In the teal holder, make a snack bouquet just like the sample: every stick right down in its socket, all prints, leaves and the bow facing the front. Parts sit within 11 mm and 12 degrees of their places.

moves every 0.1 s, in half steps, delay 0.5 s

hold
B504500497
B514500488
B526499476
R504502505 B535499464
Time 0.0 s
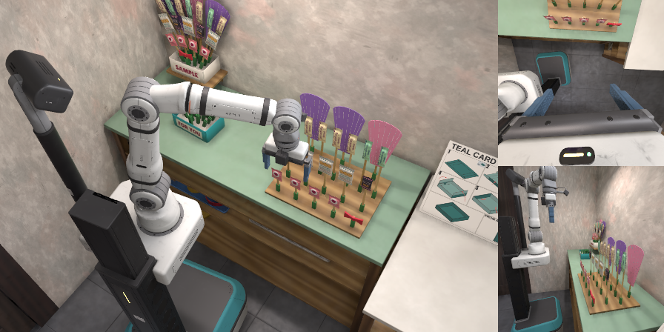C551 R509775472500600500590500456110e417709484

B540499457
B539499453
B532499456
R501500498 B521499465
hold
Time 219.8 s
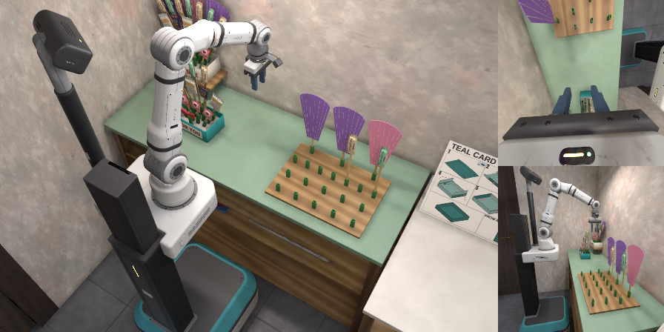C551 R493797591497600503441501420037e434703528

R597508436496500495500
R596508435495500493500
R596506435497498494500
R596508435497498494500
R597508436496498495500
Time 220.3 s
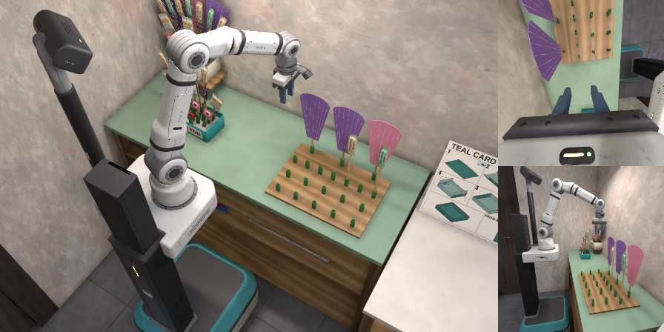C551 R518799574501600500442501419037e445706527

R597508436496500495500
R597506436497500494500
R596508435497498494500
R596508435496498495500
R596508435496500495500
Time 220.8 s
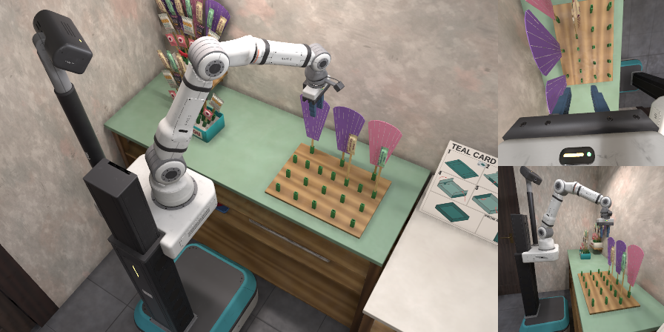C551 R543801557506600497442501418037e459711525

R597508436497500494500
R595506437497498494500
R590506441497498494500
R582508446
R561506459498500496500
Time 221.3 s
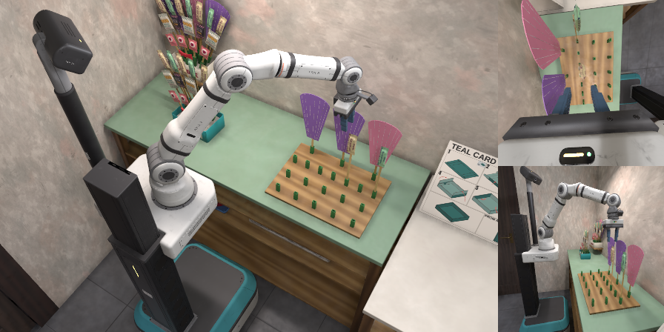C551 R569803541509599494443500418037e476722522

R541504473498500496500
R519500488
hold
hold
hold
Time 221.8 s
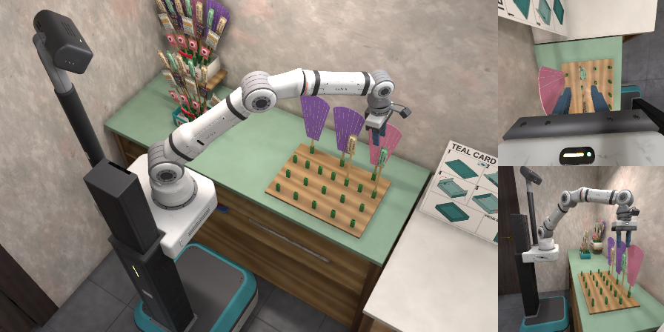C551 R593805525513599492444501417037e493739517

hold
R502510501
R503520499
R503536499
R500544500
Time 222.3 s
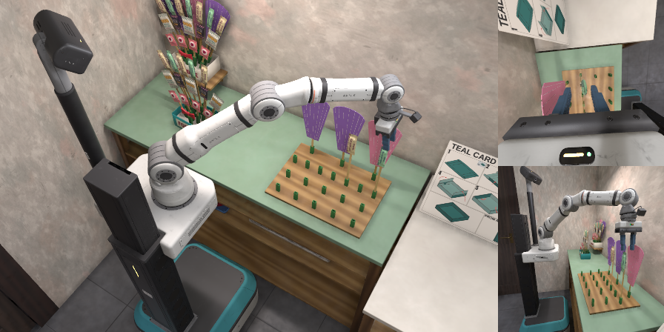C551 R598806521515598491444501417037e497744516

R500552500
R500550500
R500542500
R500526500
R499512502
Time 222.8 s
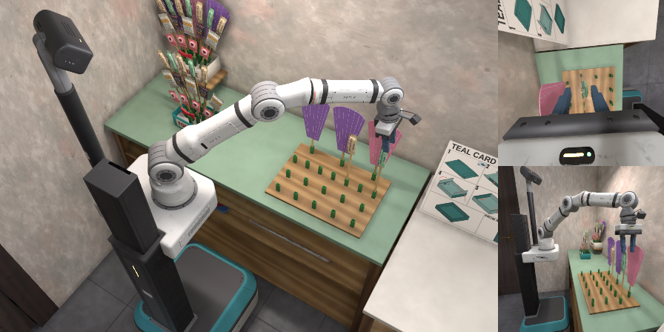C551 R598810521515598491444501417037e497745516

R500504500
R500500500
R500500500500500500474
R500498500
hold
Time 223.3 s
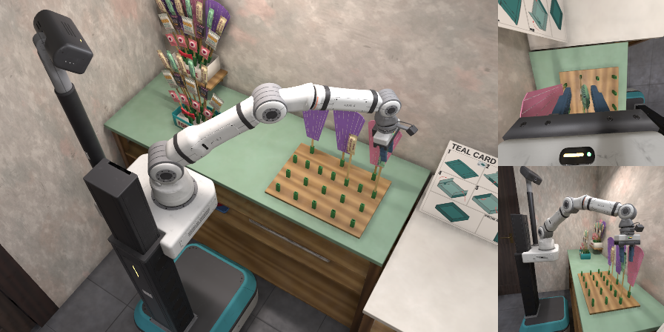C551 R598821522515598491444501417037e499747516

hold
hold
R498500499500500500493
hold
hold
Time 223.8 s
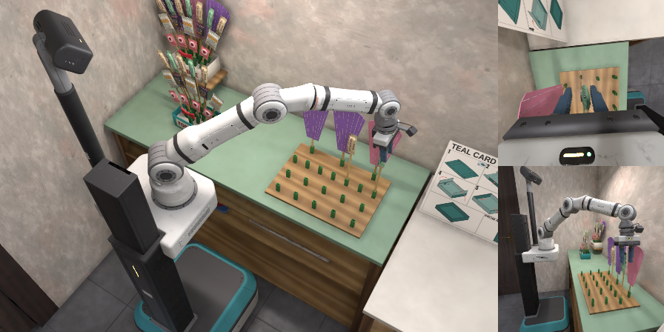C551 R598821522515598491444501417030e499747516

R500500500500500500504
hold
hold
hold
hold
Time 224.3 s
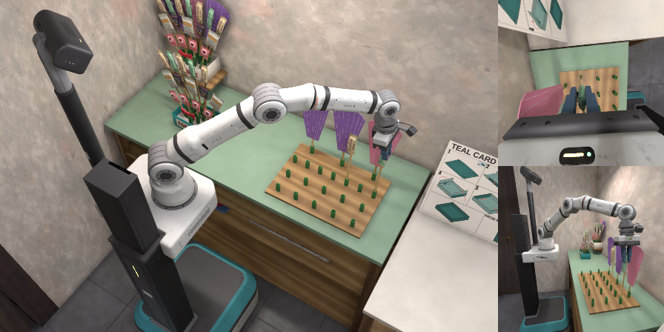C551 R598821522515598491444501417015e499747516

R500484500
R500468500
R500454500
R498450499
R493454500
R482460499499498502500
R460466502498498503500
R435472504498498503500
R410478512498498503500
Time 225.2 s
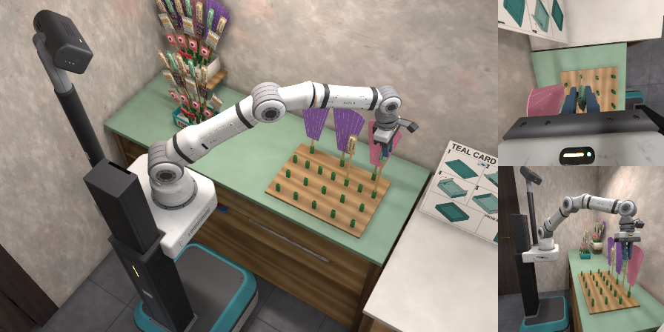C551 R598816522515598491444501417015e498746516

R396484520497498505500
R394490535499500506500
R397494549500502507500
R403496559503502506500
R406496566504502505500
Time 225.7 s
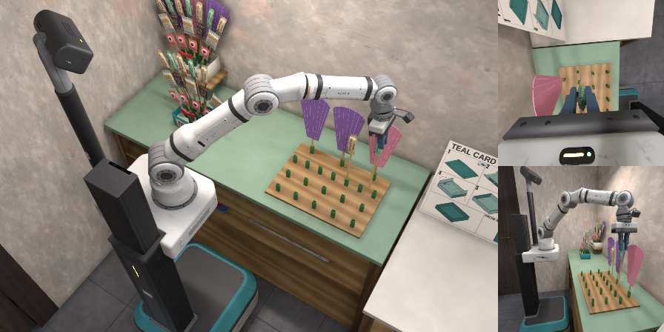C551 R591806522514599490445499416015e491736516

R410496570504502505500
R411496573504502505500
R411498573504502505500
R411498573504502505500
R412496571504502505500
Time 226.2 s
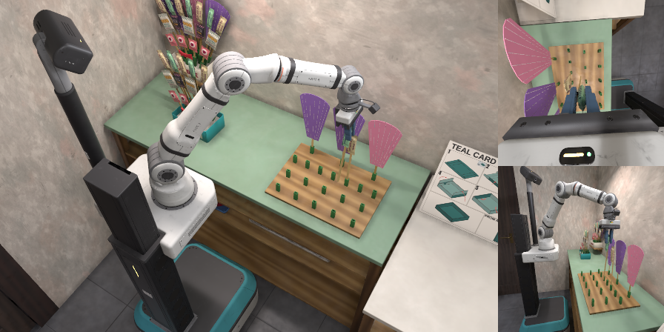C551 R564804532510599490445497416015e471718519

R412496571504502505500
R411496573504504505500
R411498573506504506500
R412498571506502506500
R412498571504502505500
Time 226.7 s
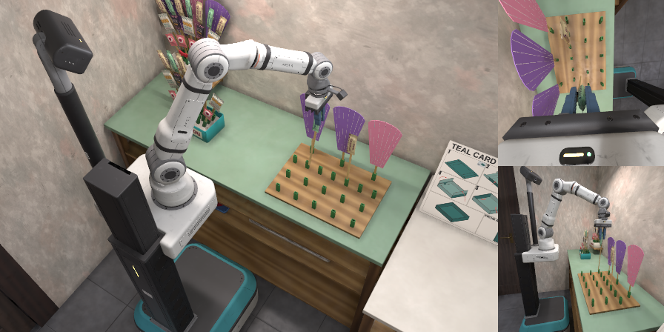C551 R541803550507600493444498417015e456709523

R411496573505502503500
R411498573505502503500
R412498571506502506500
R414498572506502506500
R413498574506502506500
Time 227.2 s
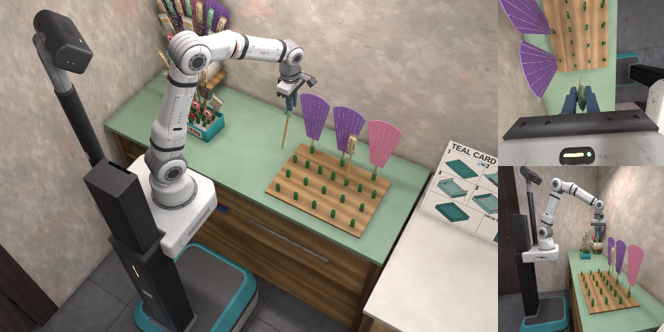C551 R517802569503600496442499419015e444705526

R411498573504502505500
R411498573504502505500
R413498574507504504500
R413498574507502504500
R414500572506502506500
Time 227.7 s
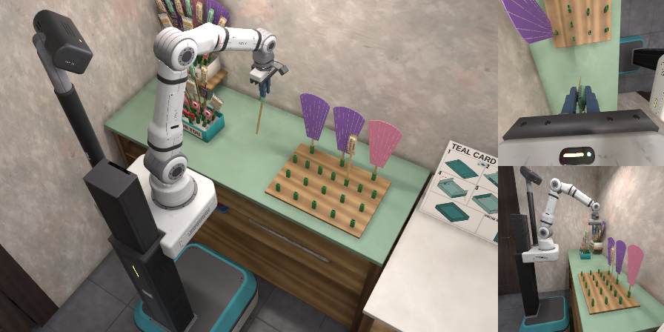C551 R494802588500600500440500420015e435703528

R417502567
R424504560503500506500
R443504543
R462504529502500504500
R482502515
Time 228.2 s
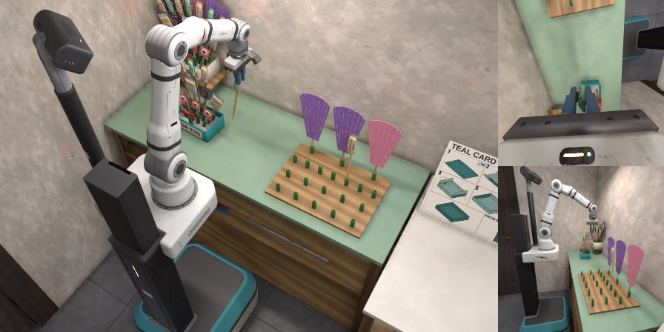C551 R471802607497600504439501421015e429703532

hold
hold
hold
hold
hold
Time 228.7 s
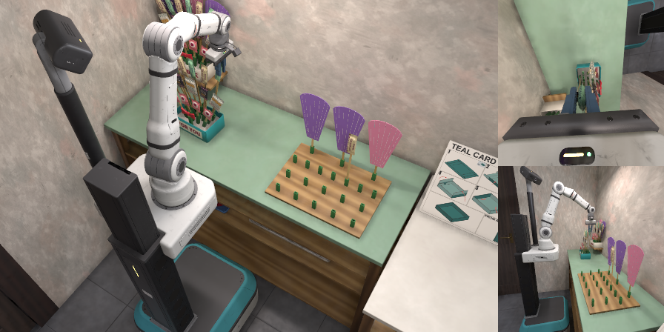C551 R453803620493600506438501421015e426704538

R498500496
R495502493
R495504493
R494504494
R494504494
R494504494500498500500
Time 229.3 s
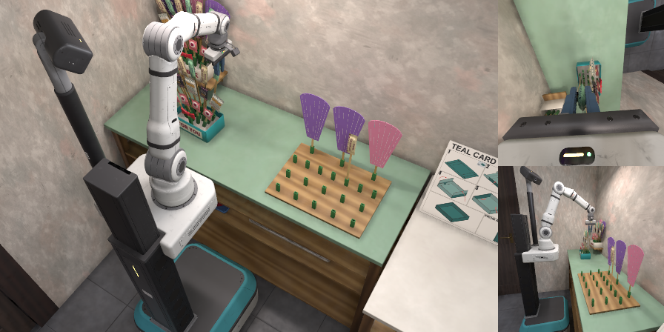C551 R453803620492599507438501421015e426704538

R496506495
R497510501
R496512502
R496510502
R497510501
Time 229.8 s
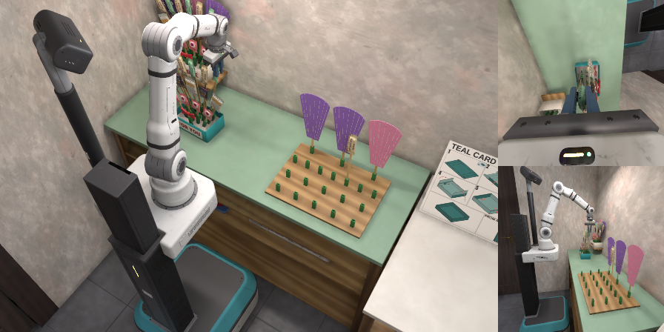C551 R451804619493599507438501421015e425704537

R499510502
R498512503
R496512502
R497512501
R497510501
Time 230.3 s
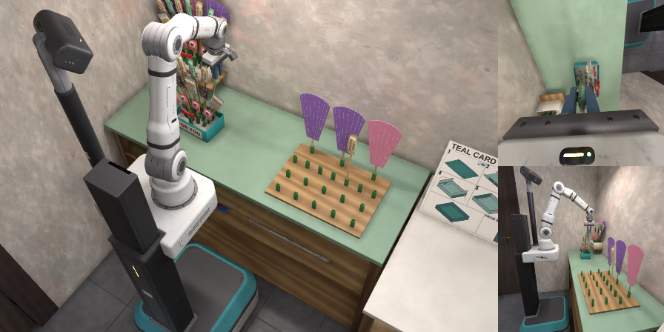C551 R450806619492599507439501421015e425704538

R497510501
R496510502
R496512502
R498512503
R499510502
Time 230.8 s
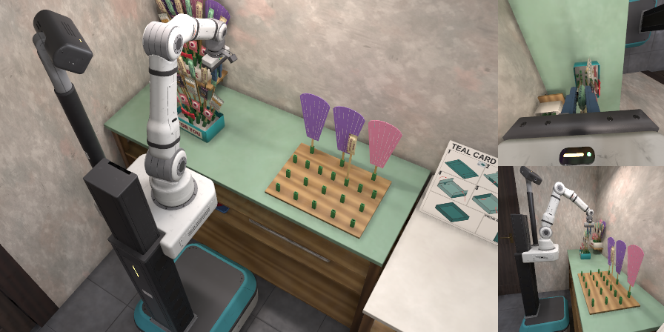C551 R450809619492599507439501421015e426704540

R499510502
R497508501
R497508501
R497506501
R499506502
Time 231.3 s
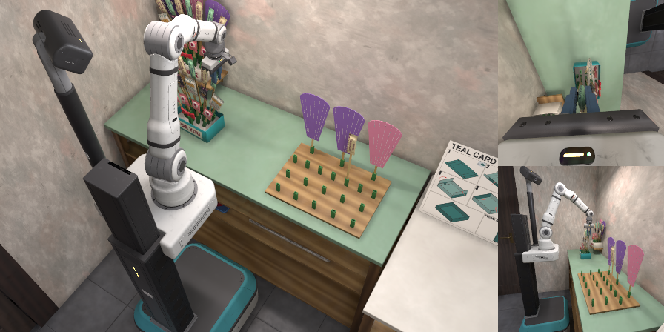C551 R449812620492599507439501421015e426705541

R499506502
R499508502
R500500500
hold
hold
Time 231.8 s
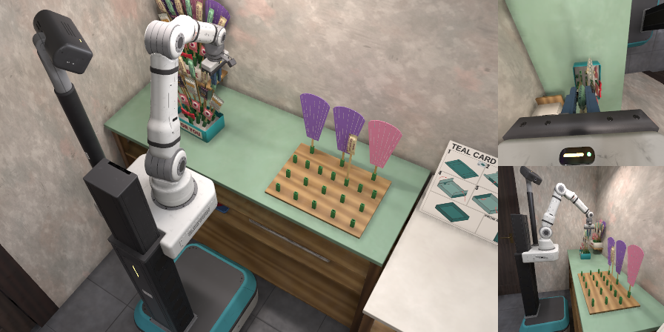C551 R448815620492599507439501421015e426706542

hold
hold
hold
R500500500500500500515
hold
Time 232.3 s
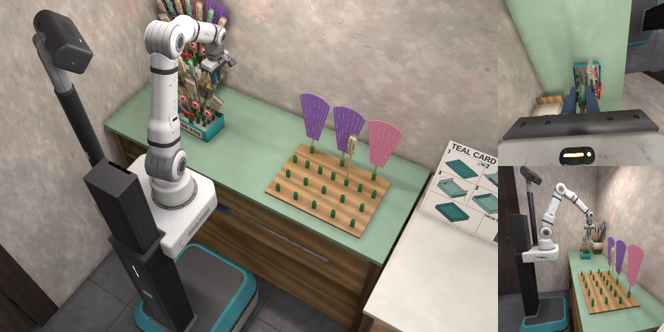C551 R448815620492599507439501421015e426706543

hold
hold
hold
hold
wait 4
R504484498
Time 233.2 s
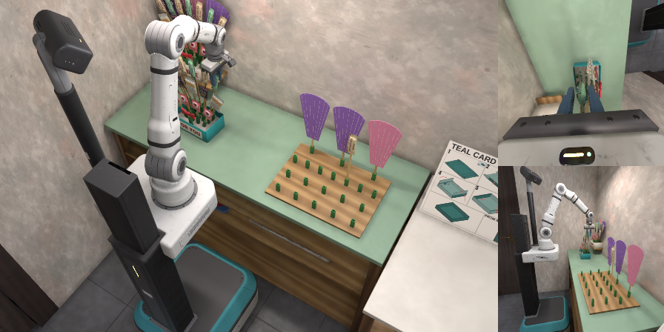C551 R448815620492599507439501421029e426706543

R507468495
R511450490
R513444489
R517448487
R523458484500500500507
R542468471
R562476457498500499500
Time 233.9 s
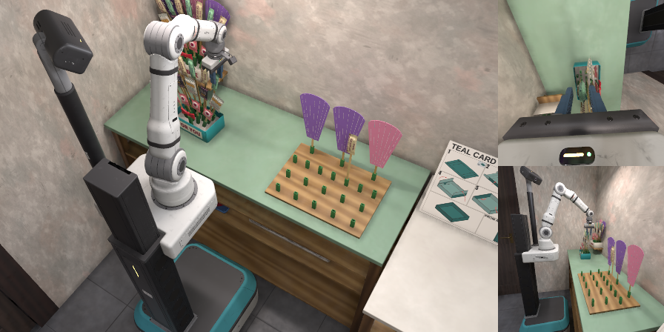C551 R449810620492599507439501421030e426705541

R581486445
R591496439497498498500
R596502435
R596504435498498496500
R596504435
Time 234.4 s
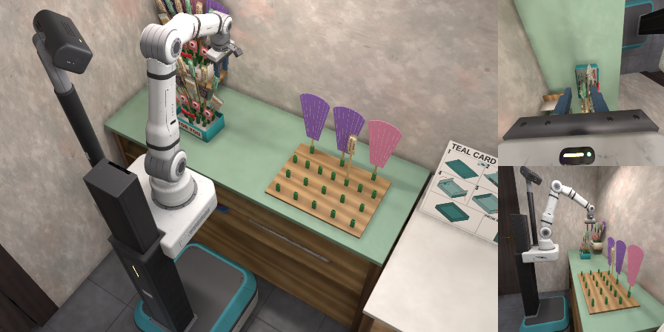C551 R457799614492599507439501421037e425703534

R596506435498498496500
R597506436
R597506436
R597506436498498496500
R596508435
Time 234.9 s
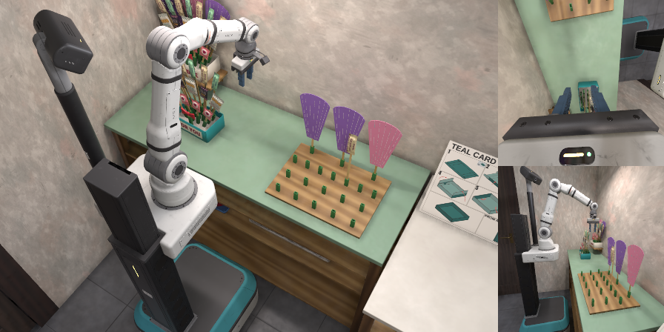C551 R481798598494600505440501420037e430702529

R596506438498498496500
R596506438
R597506436498498496500
R596506435
R597506436498498496500
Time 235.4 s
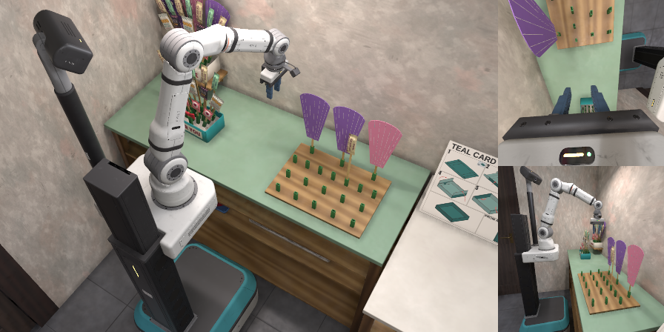C551 R506800582495600504441501419037e440704527

R597506436
R596506438497498498500
R595506437
R596508438499498497500
R596510438499498497500
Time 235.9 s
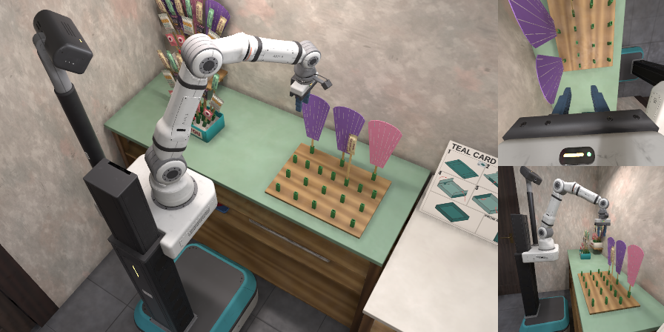C551 R531801565497600503442501418037e453709526

R590510441498498496500
R581512448
R562512462
R542510476499500497500
R520504489
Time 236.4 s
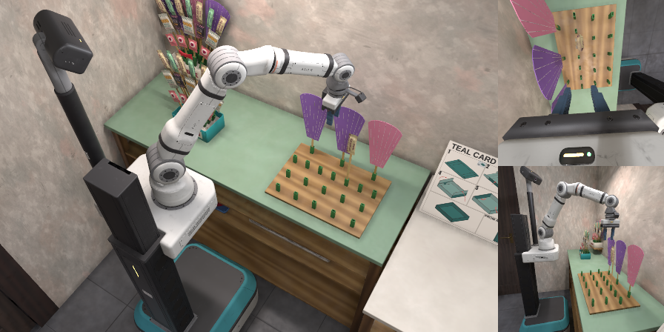C551 R557803549498600502444500417037e470718523

R506500497
hold
R500500500
R500502500
R498510499
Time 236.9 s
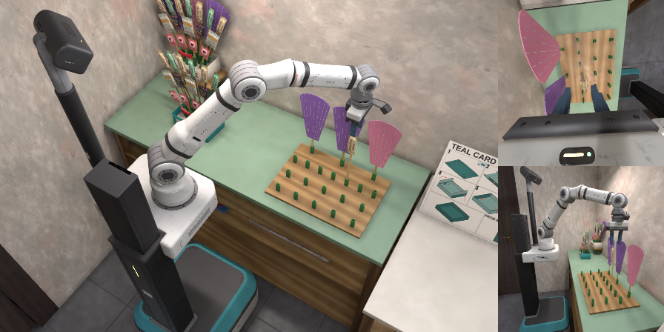C551 R573806538500600500444500417037e483728520

R498520499
R498534499
R500546500
R500552500
R500550500
R500540500
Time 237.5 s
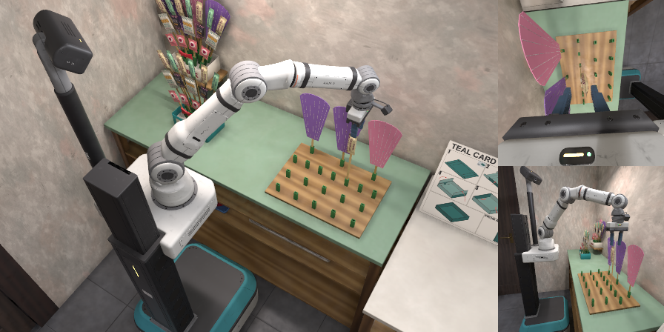C551 R574807538501600500444501417037e484729520

R500530500
hold
R500504500
hold
R498500499500500500475
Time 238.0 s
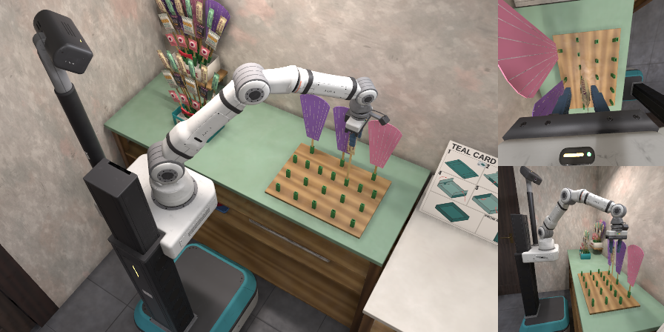C551 R574819538500600500444500417037e486731520

hold
hold
hold
hold
hold
R500500500500500500493
